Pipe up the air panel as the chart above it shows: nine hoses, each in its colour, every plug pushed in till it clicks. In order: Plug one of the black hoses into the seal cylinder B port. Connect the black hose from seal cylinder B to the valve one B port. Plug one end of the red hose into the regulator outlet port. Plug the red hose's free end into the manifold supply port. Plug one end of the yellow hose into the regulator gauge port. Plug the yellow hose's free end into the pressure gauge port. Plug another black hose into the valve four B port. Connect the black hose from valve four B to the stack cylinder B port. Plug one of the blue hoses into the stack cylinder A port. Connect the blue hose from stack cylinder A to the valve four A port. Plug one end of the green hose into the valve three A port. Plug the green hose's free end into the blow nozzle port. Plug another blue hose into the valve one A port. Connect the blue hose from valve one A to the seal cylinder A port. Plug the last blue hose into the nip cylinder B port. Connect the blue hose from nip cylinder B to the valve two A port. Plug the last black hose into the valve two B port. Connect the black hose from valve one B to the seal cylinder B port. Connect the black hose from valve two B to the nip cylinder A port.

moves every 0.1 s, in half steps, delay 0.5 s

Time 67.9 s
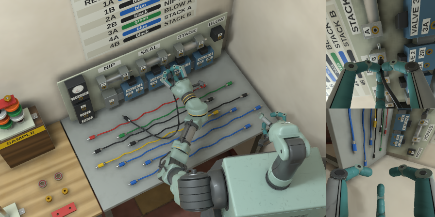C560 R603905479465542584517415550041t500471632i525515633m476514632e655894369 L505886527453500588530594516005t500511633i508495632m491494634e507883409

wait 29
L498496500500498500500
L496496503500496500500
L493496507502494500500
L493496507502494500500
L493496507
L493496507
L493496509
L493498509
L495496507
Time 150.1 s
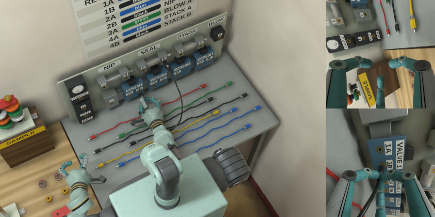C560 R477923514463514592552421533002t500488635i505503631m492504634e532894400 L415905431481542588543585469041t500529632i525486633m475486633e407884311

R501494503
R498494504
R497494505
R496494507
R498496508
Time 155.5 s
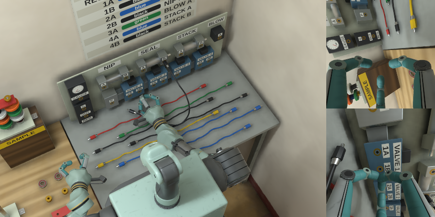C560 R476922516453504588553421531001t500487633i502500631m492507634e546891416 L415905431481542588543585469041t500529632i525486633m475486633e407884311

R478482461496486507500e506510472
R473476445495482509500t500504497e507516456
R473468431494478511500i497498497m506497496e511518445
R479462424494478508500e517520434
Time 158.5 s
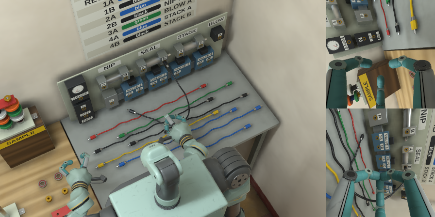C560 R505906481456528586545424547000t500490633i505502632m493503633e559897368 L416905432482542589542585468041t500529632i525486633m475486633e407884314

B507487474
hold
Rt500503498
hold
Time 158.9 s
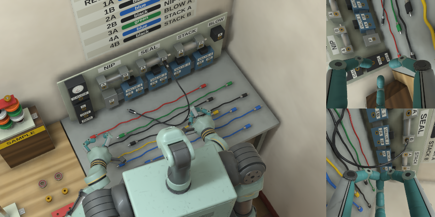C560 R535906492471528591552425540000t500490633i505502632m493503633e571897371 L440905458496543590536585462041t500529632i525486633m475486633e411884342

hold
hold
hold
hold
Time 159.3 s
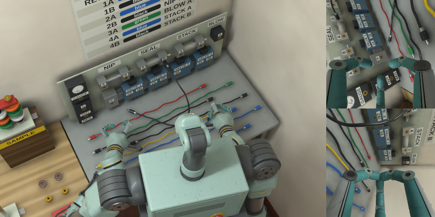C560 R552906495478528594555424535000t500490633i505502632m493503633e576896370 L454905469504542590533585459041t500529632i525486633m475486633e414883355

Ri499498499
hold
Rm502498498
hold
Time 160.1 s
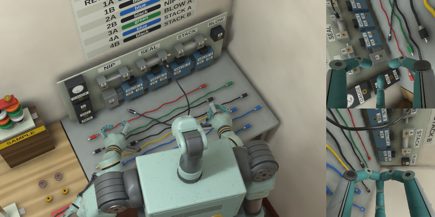C560 R551906494478528594555424535000t500491633i505502632m493503633e576897370 L453905468504542591533585459041t500529632i525486633m475486633e414884355

L507508524478494499500
L510514537467492499500
L512518546458490496500
L515520553451490497500
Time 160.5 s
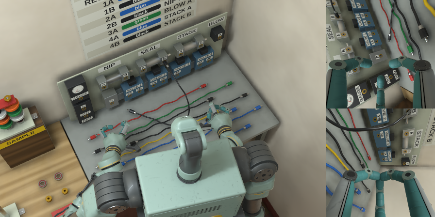C560 R551906495478528594555424535000t500491633i505502632m492502633e576897370 L453905468504542590533585459041t500529632i525486633m475486633e414884355

Rm503498498 L516520555449490497500
L516520555449488497500e549500628
L516520555449488497500
L514520555448488496500
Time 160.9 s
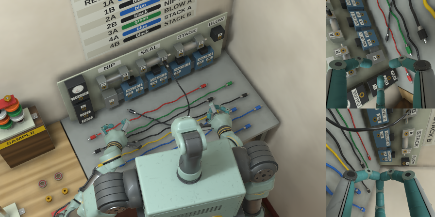C560 R551906494478528594555424535000t500491633i505502632m492502633e576897370 L453907471502551586535580452041t500529632i525486633m475486633e416885362

L514522556448488496500
L514522556447488498500
L515526559449488499500
L514532563449488497500
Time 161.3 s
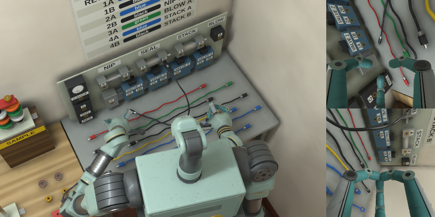C560 R551906495478528594555424535000t500491633i505502632m492502633e576897370 L455911480498572570540564435041t500529632i525486633m475486633e422886380

L516540565453490498500
L516546565456490496500
L514544556464492498500
L510538545474494498500
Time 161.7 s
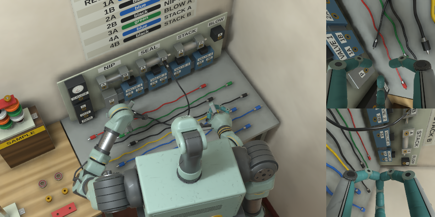C560 R551906494478528594555424535000t500491633i505502632m492502633e576897370 L457916489496589546546543422041t500529632i525486633m475486633e432884400

L506526528484496500500
hold
hold
hold
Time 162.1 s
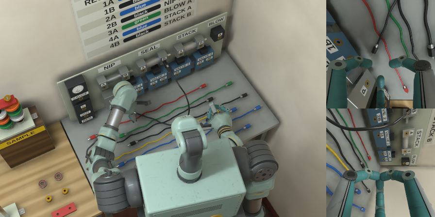C560 R551906495478528594555424535000t500491633i505502632m492502633e576897370 L460923499496598520551520416041t500529632i525486633m475486633e443875420

hold
hold
hold
hold
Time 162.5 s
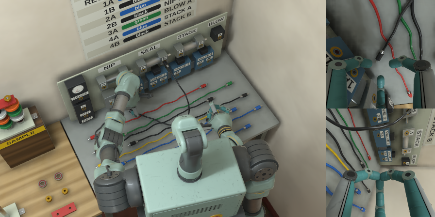C560 R551906495478528594555424535000t500491633i505502632m492502633e576897370 L461928505496600507554509416041t500529632i525486633m475486633e450865431

L498496498
hold
hold
R492490490502496500500t500502498i500499499m502499498 L498500498t500493500i494503500m506503500
R484480482506490499500t500496499i506502500m496502499 L500506498502504500500t500488500i489506500m511506500
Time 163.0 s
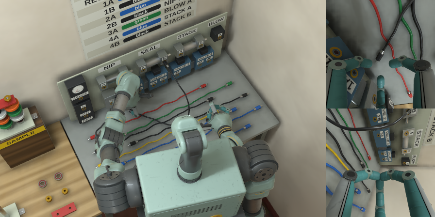C560 R551906495478528594555424535000t500491633i505502632m492502633e576897370 L461928505496600507554509416041t500529632i525486633m475486633e450865431

R469466466513480499500t500488501i514507501m488507500 L502514498504506501500t500489500i489506500m511506500
R457452455517470498500t500485501i517508501m485509500 L504518499504510501500t500491500i490505499m509505499
R446440442521462499500t500489500i513507501m488507501 L506522499503510503500t500497500i495503499
R439432437523458497500i506504500m494504500 L506520501503508503500i497502500m503502500
R434428431525454498500t500499499i502502500m499502500 L504518501503506503500t500498500
R432426431525454498500i500501500 L502514498t500499499i497502498m503502498
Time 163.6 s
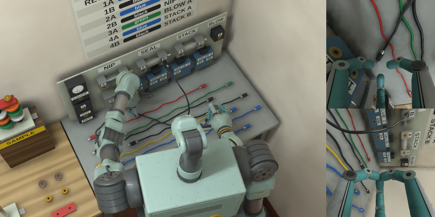C560 R549904493476526593554424536003t500489632i508503631m491503632e577896370 L461929505496600508553509416026t500520632i519489633m481489633e450865431

R432426431527452498500t500501500i499500500 L500512498t500498500i499500500m501500500
R431430433525454500500m501500500 L501510496
R435442442523458499500 L500508498i501499501m499499501
R443458452519464498500 L498506498t500504500i505497500m495497500
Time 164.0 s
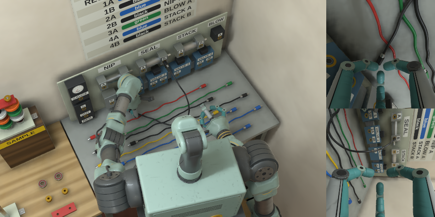C560 R542897486461518590547420537032t500476633i522510632m478511633e590894367 L462932505495599510549511413013t500515632i512493632m488493632e451866431

R456478467515474499500 L498504498t500505500
R470496481510484500500i499501500m501500500 L499504496i504498500m496498500
L499504496
R491502494502496500500 L497504493
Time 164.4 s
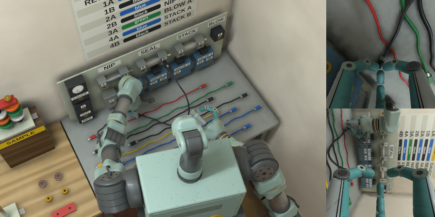C560 R530885475439507579537414536032t500476632i521511632m479512633e606889371 L462935506494599511548512413009t500513632i511494632m489494632e451866431

L497502493
R498498498 L500500492
L502498490
L502498490t500502500i502499500m498499500
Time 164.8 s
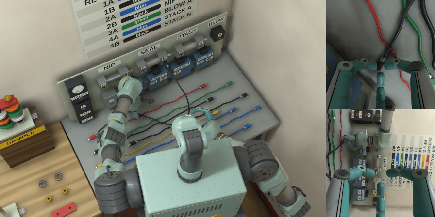C560 R522880469427500568530411533031t500477632i521511632m480512633e614886378 L462937506494599511548512413019t500518632i515491632m485491632e452866431

L500500492
L497504497
L492506498
L492506500
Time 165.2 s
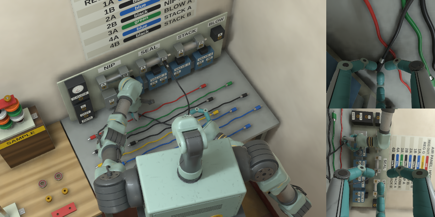C560 R521881468426500567530411533031t500477632i520512632m480512632e615886379 L462937505494599511548512413020t500518632i515491632m485491632e452866431

L494504501
L496504499
L498506500
Lt500495500i496502500m503502500
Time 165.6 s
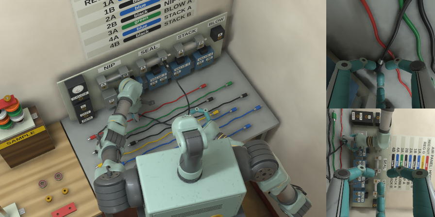C560 R521881468426500567530411533031t500477632i520512632m480512632e615886379 L462938504494599511548512413023t500520632i517490632m483490632e452867430

L500506500t500494500m504502500
L500504502t500499500i496502500m504502500
L500504502t500499500i499501499m501501499
L502504502t500496498i494503496m506503496
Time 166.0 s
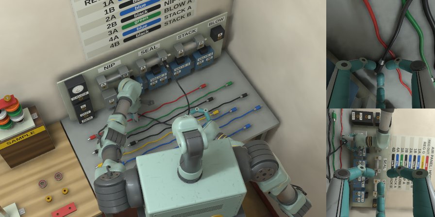C560 R521881468426500567530411533031t500477632i520512632m480512632e615886379 L462939505494599511548512413024t500521632i517490632m483490632e452866431

Lt500492496i490506493m510505493
Lt500490495i487507491m513507491
hold
L498500498m511505494
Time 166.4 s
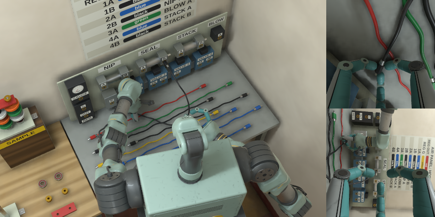C560 R521881468426500567530411533031t500477632i520512632m480512632e615886379 L462939505494599510548512413020t500519632i515491633m485491633e453865431

L498494498
L499484496t500492496
L501468494i486507492m511503494
L502452492
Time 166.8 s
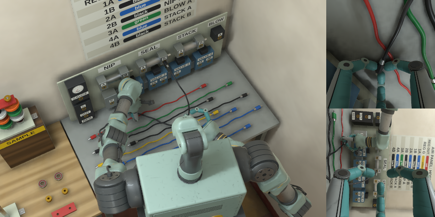C560 R521881468426500567530411533031t500477632i520512632m480512632e615886380 L462940506495599510547512413015t500516631i515493632m487495630e453865432

L509428486504502499500
L516412475e477520476
L527400461508504500500e479530466
L536392451508506502500e489530467
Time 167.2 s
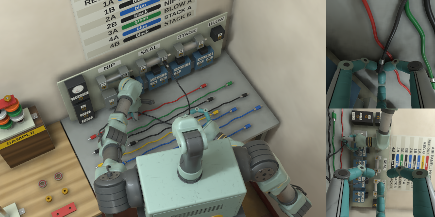C560 R521881468426500567530411533031t500477632i520512632m480512632e615886379 L462939506494599511548512413013t500515631i515493632m488496630e453865432

L547390439512508503500
L554388434512508503500
L562394436511512498500
L568404446509516496500
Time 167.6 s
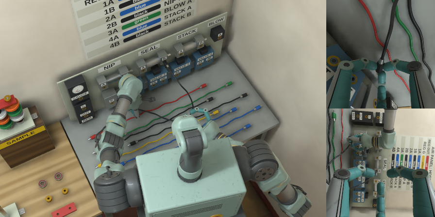C560 R521881468426500567530411533031t500477632i520512632m480512632e615886379 L464928504495599512547513413013t500514631i515492632m488496631e450868428

L575422460504522491500e523498507
L583438476501526486500e498478526
L586456493496532481500e480458543
L587470506491534477500e483452547
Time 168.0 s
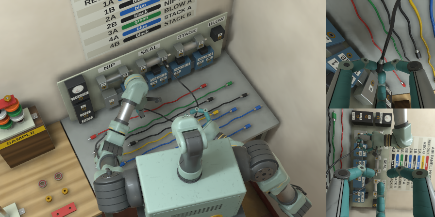C560 R521881468426500567530411533031t500477632i520512632m480512632e615886379 L471911495494598519543520412013t500514631i515492632m488496631e449874422

L577482512491534477500e501458541
L569486514490530479500
L553490510493524484500
L537490507496516489500
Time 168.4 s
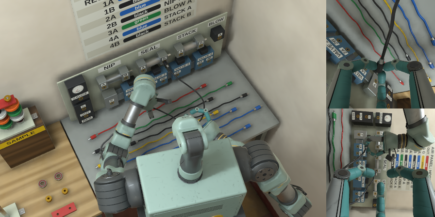C560 R521881468426500567530411533031t500477632i520512632m480512632e615886379 L484899489502597522533521408013t500514631i515492632m488496631e453876421

L522494501497510493500
L509496498499504496500
hold
hold
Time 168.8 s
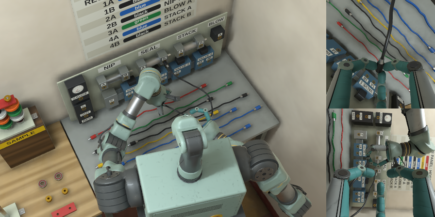C560 R521881469426500567530411533031t500477632i520512632m480512632e615885379 L496896491516597516518513402013t500514631i515492632m488496631e452869427

hold
hold
R497498497
hold
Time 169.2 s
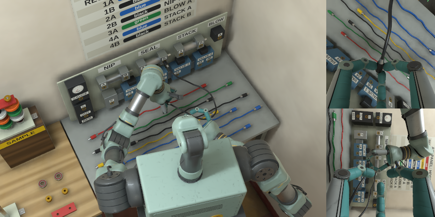C560 R521881468426500567530411533031t500477632i520512632m480512632e615885379 L501895491521597513513511401013t500514631i515492632m488496631e455868429

hold
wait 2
R495500503494500499500
R491504512488498497500
R484512527476498497500
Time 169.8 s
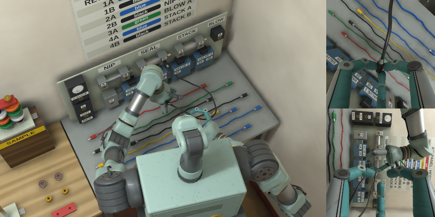C560 R521881468426500567530411533031t500477632i520512632m480512632e615885379 L501895491521597513513510401013t500514631i515492632m488496631e455868429

R477518538466496496500
R473524545460496497500
R468526548460496497500
R464528549466496496500
R458530550476498497500 L498496498
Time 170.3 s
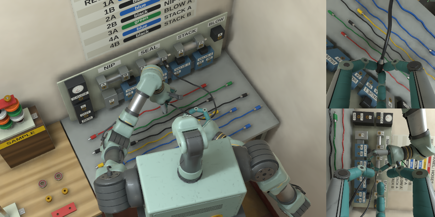C560 R520881470426503567529412536031t500477632i520512632m480512632e614886380 L501895491521597513513510401013t500514631i515492632m488496631e455868429

R452528548
R448524546494500499500
R452516538
R458512531
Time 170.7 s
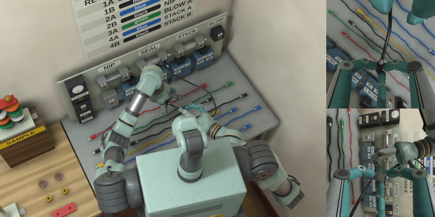C560 R516886477424517563527421555031t500477632i520512632m480512632e611888390 L501895491521597513513510401013t500514631i515492632m488496631e455868429

R470506522
R480502514
R488500506
hold
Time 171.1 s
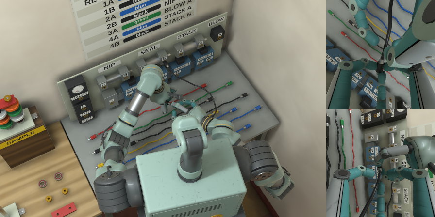C560 R509891485424523561526425561031t500477632i520512632m480512632e604890400 L501895492521597513513510401013t500514631i515492632m488496631e455868429

hold
Rt500504500i497498500m503498500
Rt500505500m504498500
Ri496498500m504498500
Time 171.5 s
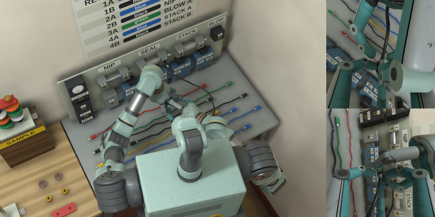C560 R504892489424523561526425561031t500477632i520512632m480512632e598891404 L500895492521597513513510401013t500514631i515492632m488496631e455868429

Rt500504500i496498500m504498500
Rt500503500i496498500m504497500
Rt500503500i496498500m504497500
Rt500504500i496498500m504497500
Rt500504500i496498500m504498500
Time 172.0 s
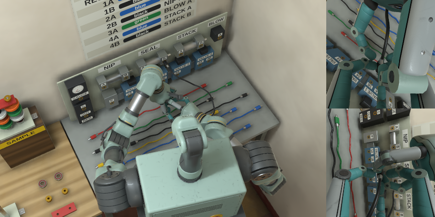C560 R504893489424524561526425561028t500478632i519511632m481511633e598891405 L501895491521597513513510401013t500514631i515492632m488496631e455868429

Rt500504500i496497500m505498500
Rt500504500i496497500m501500500
Rt500499500i496497500
Ri496498500m499500499
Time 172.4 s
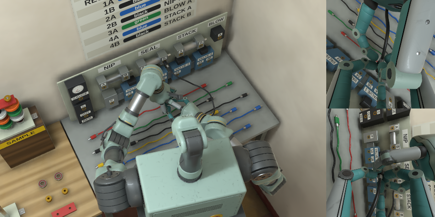C560 R504893489424524561526425561016t500484632i514509632m486508633e598891405 L501895492521597513513510401013t500514631i515492632m488496631e455868429

Rt500503497i497498497m506497496
Rt500510494i490494491m513492490
Rt500511494i489494490m514492490
Rt500511493i488493489m515491488
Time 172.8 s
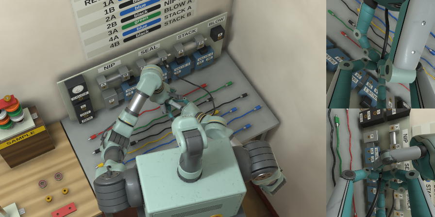C560 R504893489424524561526425561008t500488633i510506632m489506633e598891405 L500895492521597513513510401013t500514631i515492632m488496631e455868429

Rt500512492i487492488m516491487
Ri486492488m516490487
Ri486491487m517490486
Rt500513492
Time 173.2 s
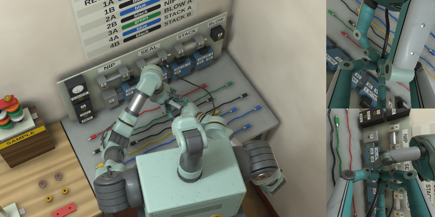C560 R504893489424524561526425561006t500488632i508505632m490506632e598891405 L501895491521597513513510401013t500514632i515492632m488496631e455868429

Rt500513491i485491486m518489485
Rm518489484 Lt500496498i492504496m506501497
Rt500514490i484490485m519488484 Lt500501500i499500500m501500500
Rm519488483 Lt500502500i501499500m499499500
Ri483490484 Lt500503500i502499500m498499500
Rt500515489m520488482 Lt500504499i503499499m497498499
Ri482489483 Lt500508500i506496499m492494500
Rm521487481 Lt500511501i510493500m487490501
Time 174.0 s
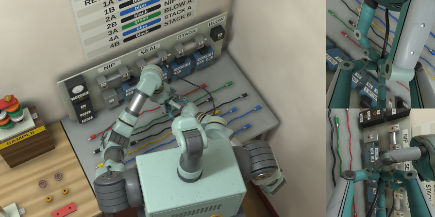C560 R504893489424524561526425561006t500489632i508505632m490507633e598891405 L501895492521597513513510401013t500514632i515492633m488496631e455868429

Rt500516488i481489482 Lt500510501i507495500m490492501
Rm522487480 Lt500508501i504498500m495495501
Rt500517487i481488481 Lt500505501m499498501
Rm522486479
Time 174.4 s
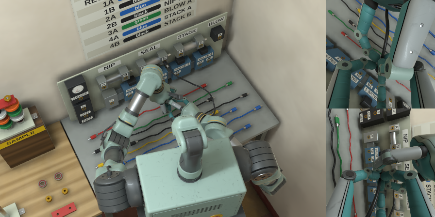C560 R504893489424524561526425561006t500489633i508505632m490507633e598891405 L501895492521597513513510401019t500517632i517491633m486495631e455868429

Li499500500
hold
Lt500499500
hold
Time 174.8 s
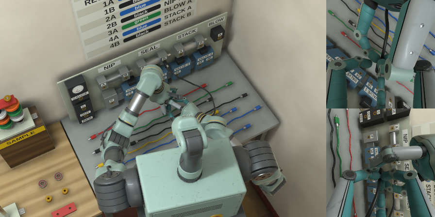C560 R504893489424523561526425561005t500489633i508505632m490507633e598891405 L501895492521597513513510401041t500528632i525485632m475487632e455868429

Lt500498500
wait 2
L498496498t500499500
Lt500499500
L498494498
hold
L497488495
L495478495
L490460491502500500500
L484440488e451460526
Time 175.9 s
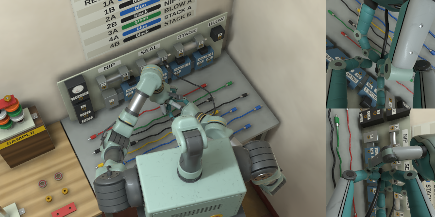C560 R504893489424523561526425561005t500489633i508505632m490507633e598891405 L501895492521597513513510401041t500529633i525486632m475486633e455868429

L473436482506498499500
L460446477515496499500
L446474467525492500500
L433502460537490500500
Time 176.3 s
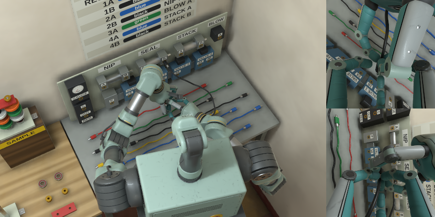C560 R504893489424523561526425561005t500489633i508505632m490507633e598891405 L500894491521597513513510401041t500529633i525486632m475486633e454867430

L426524456543488502500e459592394
L420536453547486501500
L419542453549486501500
L418544455551484501500
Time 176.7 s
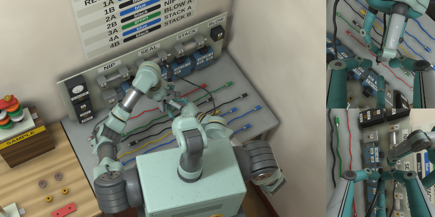C560 R504893489424523561526425561005t500489633i508505632m490507633e598891405 L497885490521596516514514402041t500529633i525486632m475486633e446862432

L418544455551484501500e458570334
L418542456551484503500e455554328
L418542456552486504500e450536324
L418542456552486504500e448518326
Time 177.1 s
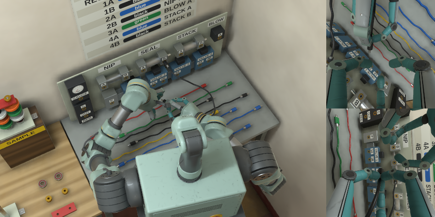C560 R504893489424523561526425561005t500489633i508505632m490507633e598891405 L486887484519591538519534408041t500529633i525486632m475486633e437874418

L422542457553486502500e451504331
L423540458551486501500
L434534464545488502500
L449526472536490502500
